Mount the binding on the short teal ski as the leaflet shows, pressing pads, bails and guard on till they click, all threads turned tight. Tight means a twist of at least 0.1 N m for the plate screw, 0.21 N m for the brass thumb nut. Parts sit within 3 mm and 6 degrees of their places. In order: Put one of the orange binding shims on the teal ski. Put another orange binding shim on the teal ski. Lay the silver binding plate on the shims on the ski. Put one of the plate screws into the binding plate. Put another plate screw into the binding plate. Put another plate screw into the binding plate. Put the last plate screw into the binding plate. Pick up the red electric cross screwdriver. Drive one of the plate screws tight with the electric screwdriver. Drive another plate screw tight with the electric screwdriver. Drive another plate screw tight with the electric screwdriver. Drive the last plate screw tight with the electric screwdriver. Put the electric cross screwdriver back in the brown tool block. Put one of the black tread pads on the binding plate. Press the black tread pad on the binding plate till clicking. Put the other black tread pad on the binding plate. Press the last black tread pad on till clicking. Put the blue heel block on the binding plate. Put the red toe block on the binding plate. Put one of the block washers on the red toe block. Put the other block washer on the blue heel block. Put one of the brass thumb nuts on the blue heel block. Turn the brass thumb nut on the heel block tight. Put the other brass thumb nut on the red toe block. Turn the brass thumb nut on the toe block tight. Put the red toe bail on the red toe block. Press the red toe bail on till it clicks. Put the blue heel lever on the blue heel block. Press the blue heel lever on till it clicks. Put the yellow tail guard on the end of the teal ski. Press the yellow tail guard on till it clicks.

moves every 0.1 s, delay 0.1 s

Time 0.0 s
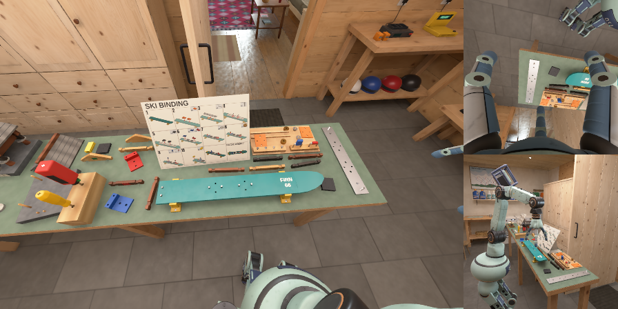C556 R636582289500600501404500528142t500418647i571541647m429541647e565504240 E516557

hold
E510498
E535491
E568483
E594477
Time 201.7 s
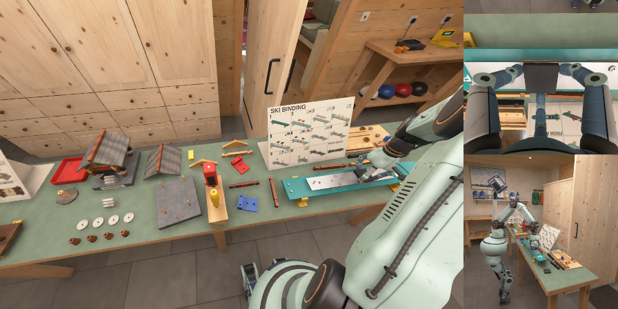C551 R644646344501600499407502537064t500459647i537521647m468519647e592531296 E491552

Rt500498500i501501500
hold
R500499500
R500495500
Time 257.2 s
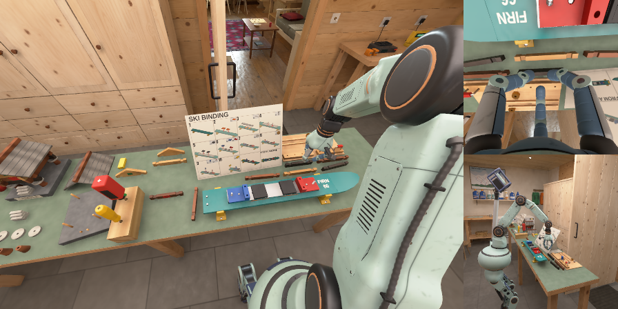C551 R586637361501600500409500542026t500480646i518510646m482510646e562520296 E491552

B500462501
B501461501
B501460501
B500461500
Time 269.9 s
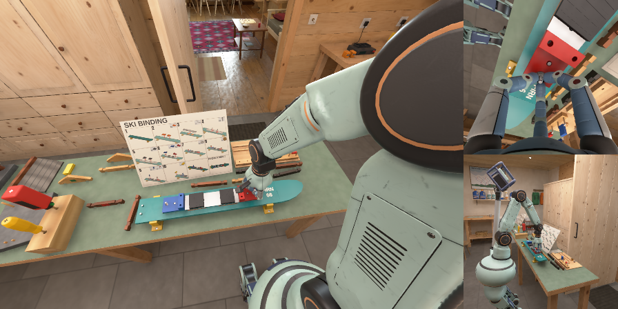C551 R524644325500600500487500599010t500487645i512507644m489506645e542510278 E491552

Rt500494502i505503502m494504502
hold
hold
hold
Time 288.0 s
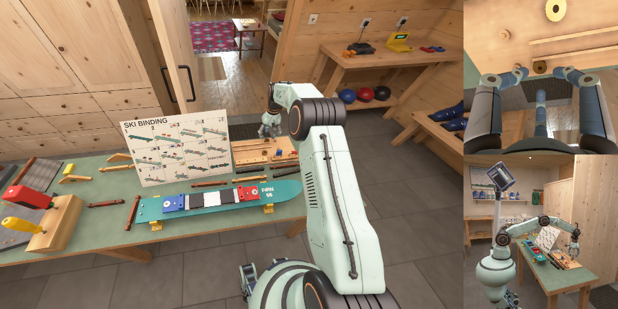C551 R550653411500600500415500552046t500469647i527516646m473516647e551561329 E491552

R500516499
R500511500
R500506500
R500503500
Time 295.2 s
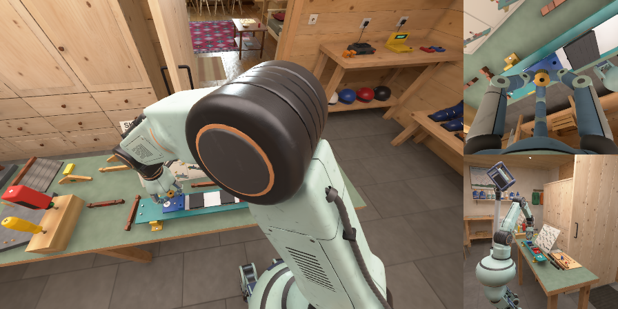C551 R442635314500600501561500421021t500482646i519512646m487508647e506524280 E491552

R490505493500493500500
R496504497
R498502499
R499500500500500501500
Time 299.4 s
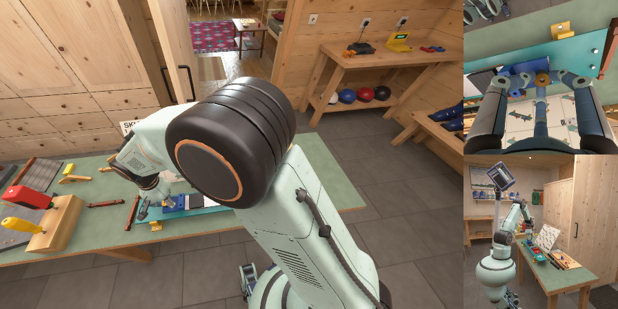C551 R439642312500600500425500566021t500483646i518512646m486509647e501528281 E491552

R500500497500559500500
R500500497500559500500
R500500498501558500500
R499500498501559500500
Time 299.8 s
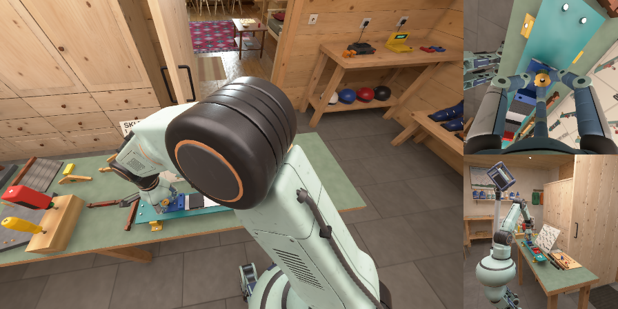C551 R439642311501600500503500600021t500483646i518512646m486509647e502528280 E491552

R499500498501559500500
R499500498500559500500
R499500499500558501500
R499500499501558500500
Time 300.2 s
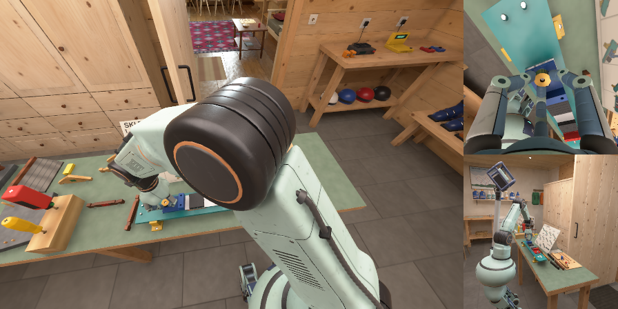C551 R438642310501600500578500562021t500483646i519512646m487509647e501528280 E491552

R498500499501558500500
R498500500501554500500t500507497i489493495m506496497
R499500500500535500500t500502499i496498498m502499499
R500500500500513500500t500499500i501501500m499501500
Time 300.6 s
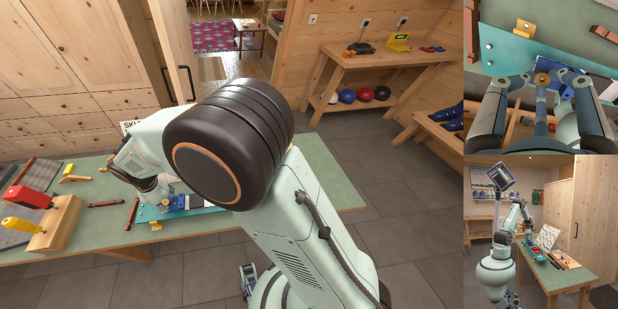C551 R438642310501600500599499487021t500482646i519511646m487508647e501528280 E491552

Rt500497500i502502500m497502500
Rt500495500i504503500m495503500
Rt500492500i507504500m490505500
Ri504502500m492504500
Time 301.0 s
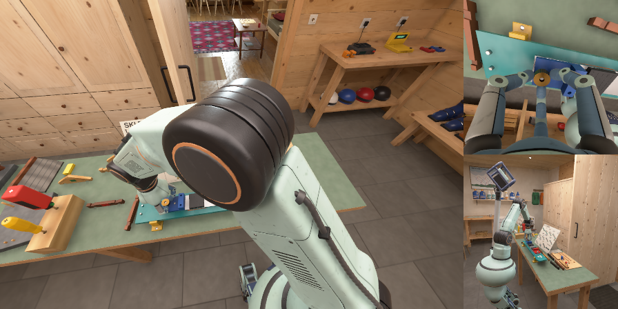C551 R438642310500600500598500482030t500478646i522514646m483511647e501528280 E491552

Ri500499500
Rt500499500
R501500502m499500500
R502500503500496500500
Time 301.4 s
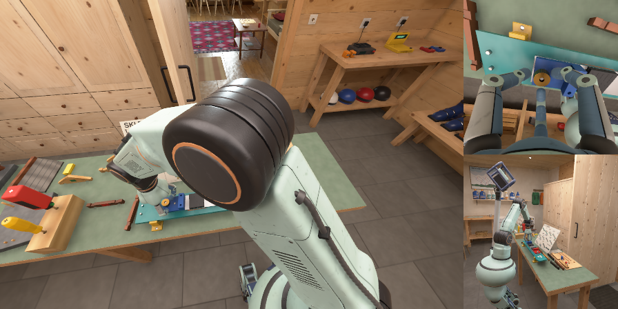C551 R438642310500600500598500482039t500473647i524514646m477514647e501528280 E491552

R501500502500477500500
R500500501500457500500
R500500500499447500500
R500500500499444500500
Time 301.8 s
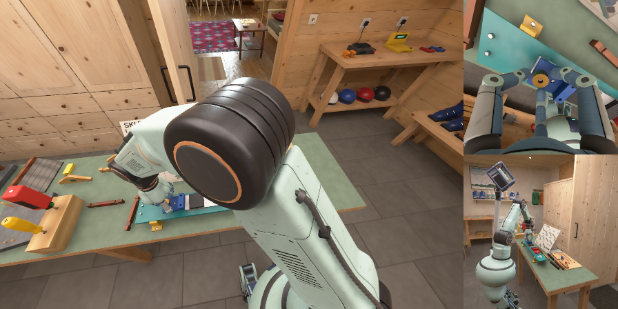C551 R438642311500600500597500525039t500473647i523514646m476514647e501528280 E491552

R500500501500445500500
R500500500500445500500
R500500500499444500500
R500500500499444500500
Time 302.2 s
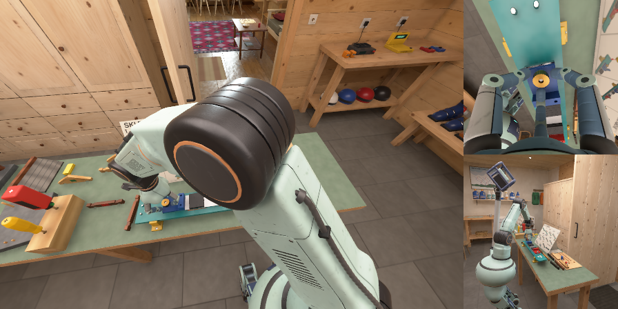C551 R438642311500600500547500588039t500473647i523514646m476514647e501528280 E491552

R500500500500445500500
R500500500500444500500
R500500500499444500500
R500500500499444500500
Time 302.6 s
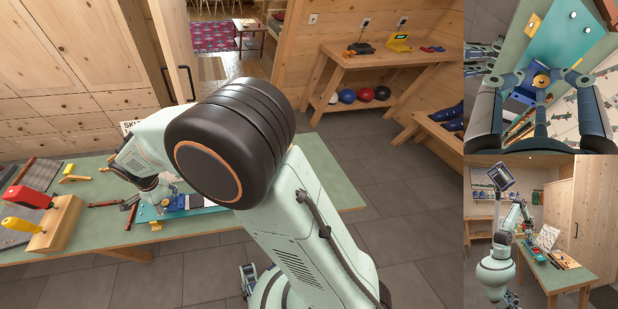C551 R438642311500600500467500594039t500473647i523514646m476514647e501528280 E491552

R500500500500445500500
R500500500500445500500
R500500500500444499500
R500500500500445499500
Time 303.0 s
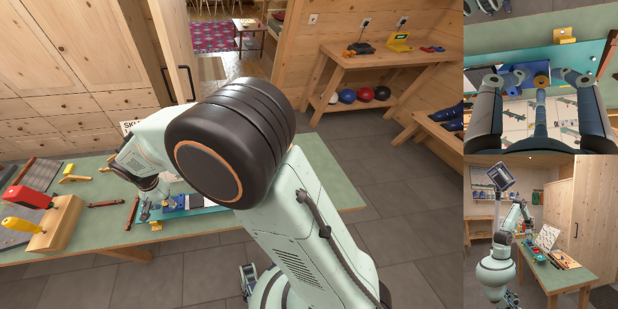C551 R438642311500600500408500539039t500473647i523514646m476514647e501528281 E491552

R500500500499444500500
R500500500499445500500
R500500500500445500500
R500500500500444500500
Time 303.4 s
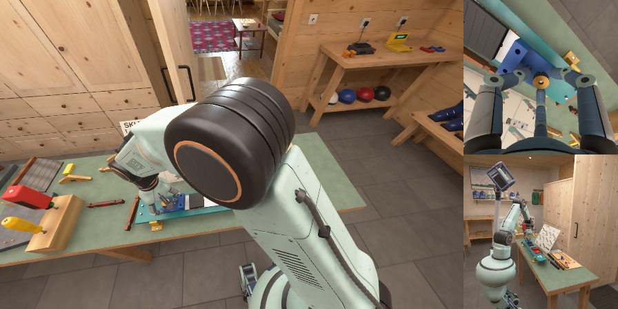C551 R438642311500600500409500459039t500473647i523514646m476514647e501528281 E491552

R500500500499444500500
R500500500499445500500
R500500500500445500500
R500500500500445500500
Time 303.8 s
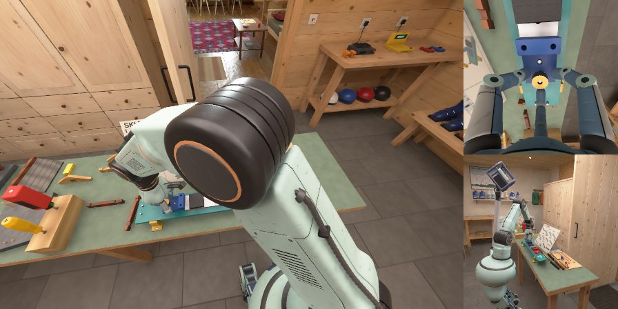C551 R438642311500600500468500405039t500473647i523514646m476514647e501528281 E491552

R500500500500444500500
R500500500500445500500t500505500i496498500m505497500
R500500500500444500500
R500500500499448500500t500505500i496498500
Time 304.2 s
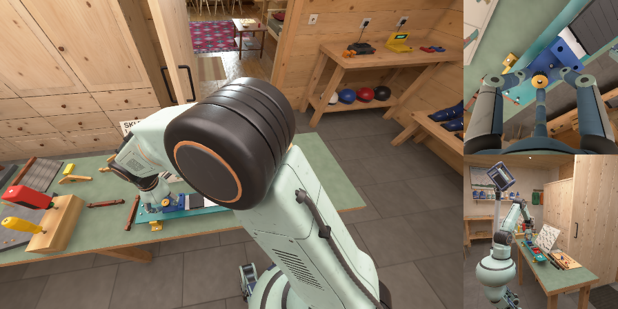C551 R438642311500600500548500412035t500475647i522513646m478513647e501528280 E491552

R500500500499467500500t500505500i496498500m505497500
R500500500500488500500t500505500i496498500m505497500
Rt500500499i496497500m505497500
Rt500499499i496497500m501499499
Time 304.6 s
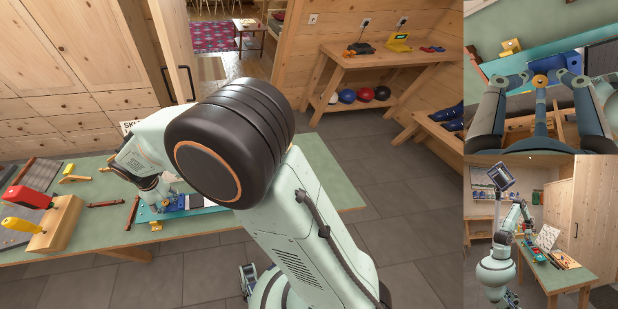C551 R438642311500600500579500438025t500479647i518510647m483510647e501528280 E491552

Rt500504499i498499499m503498498
Rt500509498i494497497m508496496
R500500500500504500500t500510497i492496496m510495496
R500500500500523500500i492495496m510494496
R500500501500543499500m509494496
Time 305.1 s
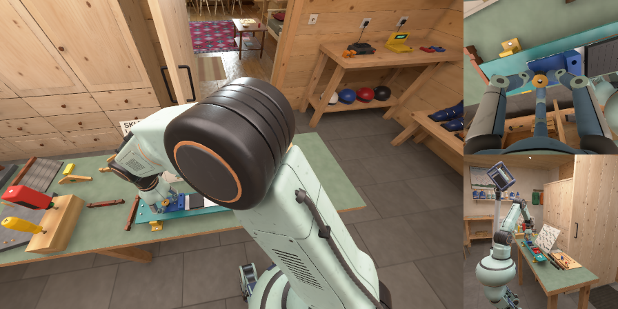C551 R438642311500600500577500437022t500480647i516510646m485510647e501528280 E491552

R500500501500553499500m508493496
R501500501500555500500t500509496i491495495m509492494
R501500501501556500500t500510496i489494494m510491494
R501500501501556500500i489493494m512490493
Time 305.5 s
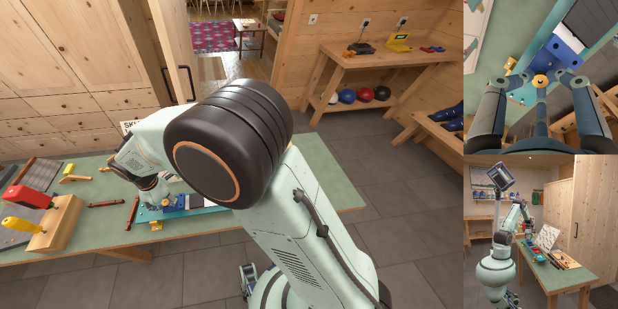C551 R438642311501600499517499401022t500480647i516510646m485510647e501528281 E491552

R501500500500556500500t500510496
R501500500500556500500m512490493
R501500501500556500500
R501500500501556500500
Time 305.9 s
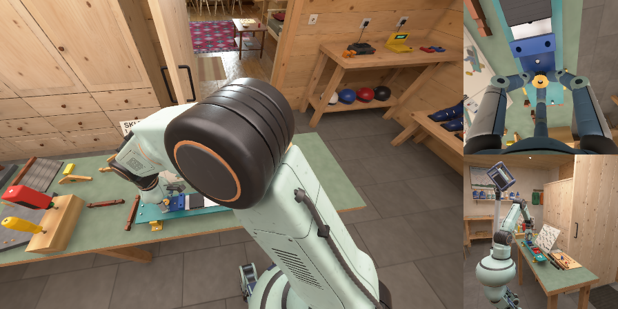C551 R438642311500600499439499421021t500481646i516510646m485510647e501528281 E491552

R501500500501556500500
R501500500500556500500
R502500500500556500500
R502500500500556500500
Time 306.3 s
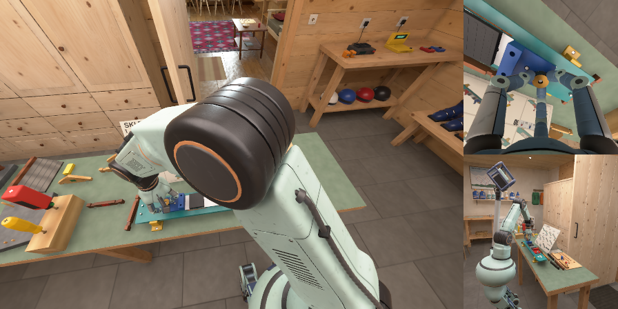C551 R438642311500600500400500492021t500481646i516510646m485510647e501528281 E491552

R501500500500555500500m511488493
R501500500500556500500
R501500500500556500500
R501500499500556500500
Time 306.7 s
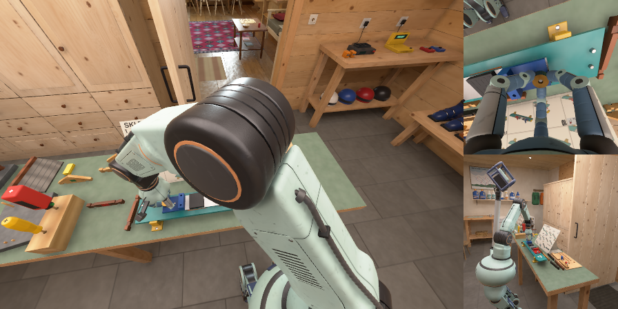C551 R438642311500600500427500568021t500481646i516510646m485510647e501528281 E491552

R501500499500555500500
R501500499501556500500
R501500499501556500500
R501500499500556500500
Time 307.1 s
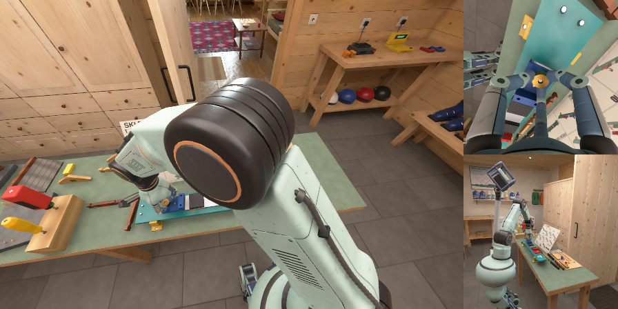C551 R438642311500600501501499600021t500481647i516510646m485510646e501528280 E491552

R501500499500556500500
R500500499500556500500
R500500499500555500500i488494494m509489494
R500500500501556500500
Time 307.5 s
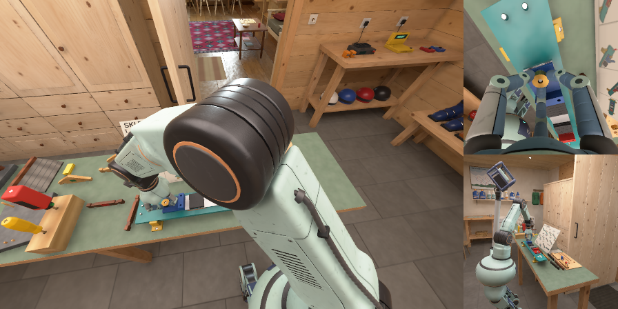C551 R438642311501600500574499567021t500481647i516509646m485510646e501528280 E491552

R500500500501556500500
R500500500500552500500t500508497i491495496m508492496
R500500500500533500500t500503499i497498499m503497499
R500500500500512500500t500499500i501500500m499501500
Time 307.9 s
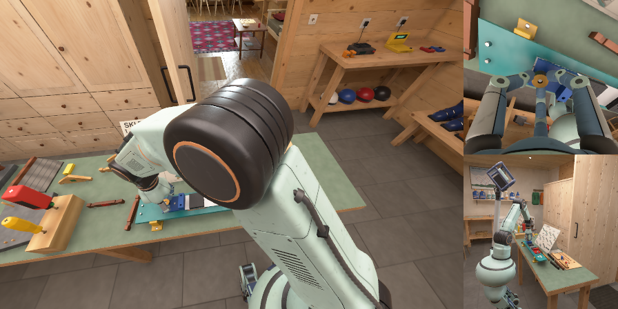C551 R438643311501600500600499492022t500480647i516510646m485509647e501528281 E491552

Rt500497500i503501500m498502500
Rt500495500i504503500m496502500
Rt500494500i506504500m493503500
Rt500496499i504502500
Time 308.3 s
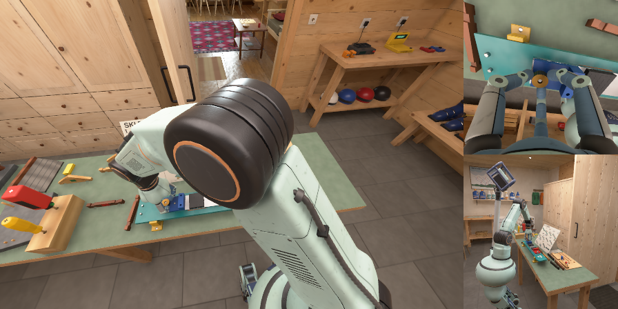C551 R438642311501600500598499481028t500477647i519511646m483511647e501528281 E491552

hold
R500500500500496500500m499500500
R500500500500477500500t500501500
R500500500500457500500
